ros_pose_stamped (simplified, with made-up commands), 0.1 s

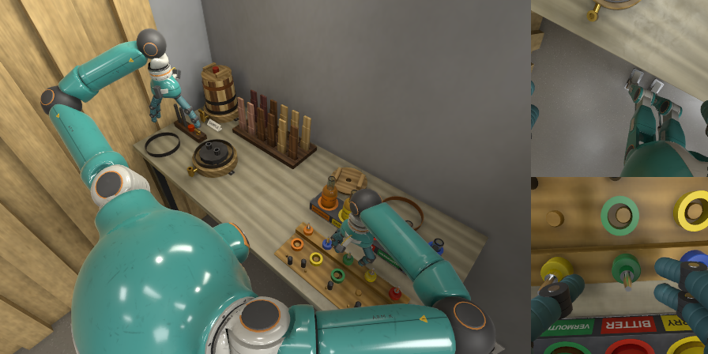R 425 -204 914, 0 0 -100, 0 100 0, 55, tips 0 -37 145, 12 36 147, -12 36 146. L 306 398 1173, 0 -1 -100, 42 -91 1, 126, tips 0 75 145, 12 -74 147, -12 -74 147. Base. Camera -46 -370 1726, 47 51 -72, 70 -72 -5
right_pose: {position: {x: 0.4250, y: -0.2042, z: 0.9142}, orientation: {x: 0.002, y: 1.000, z: 0.002, w: 0.002}}
right_gripper: {position: 0.0554}
right_thumb: {thumb_x: 0.0000, thumb_y: -0.0368, thumb_z: 0.1455}
right_index: {index_x: 0.0115, index_y: 0.0356, index_z: 0.1468}
right_middle: {middle_x: -0.0115, middle_y: 0.0357, middle_z: 0.1463}
left_pose: {position: {x: 0.3057, y: 0.3985, z: 1.1727}, orientation: {x: 0.977, y: 0.215, z: 0.000, w: 0.003}}
left_gripper: {position: 0.1261}
left_thumb: {thumb_x: 0.0000, thumb_y: 0.0751, thumb_z: 0.1454}
left_index: {index_x: 0.0115, index_y: -0.0740, index_z: 0.1466}
left_middle: {middle_x: -0.0115, middle_y: -0.0740, middle_z: 0.1466}
base: {forward: 0.0000, left: 0.0000, turn_left: 0.000}

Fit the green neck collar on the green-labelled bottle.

right_pose: {position: {x: 0.3950, y: -0.2050, z: 0.8849}, orientation: {x: 0.002, y: 1.000, z: 0.002, w: 0.002}}
right_gripper: {position: 0.0556}
right_thumb: {thumb_x: 0.0000, thumb_y: -0.0371, thumb_z: 0.1455}
right_index: {index_x: 0.0115, index_y: 0.0359, index_z: 0.1469}
right_middle: {middle_x: -0.0115, middle_y: 0.0352, middle_z: 0.1463}
left_pose: {position: {x: 0.3057, y: 0.3985, z: 1.1726}, orientation: {x: 0.977, y: 0.215, z: 0.000, w: 0.002}}
